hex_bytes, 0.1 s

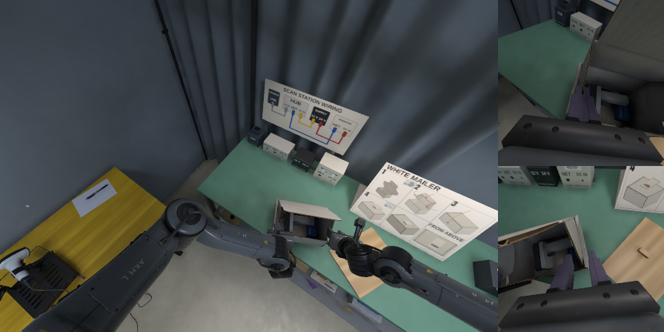R 334 757 190, 10 83 55, 97 4 -23, 30. L 125 783 238, 12 57 81, 99 -4 -12, 2. Base. Camera 943, 0 83 56, 100 0 0

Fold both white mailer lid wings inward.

8628C97A5800800800AEA800800800800800800FFE800800800
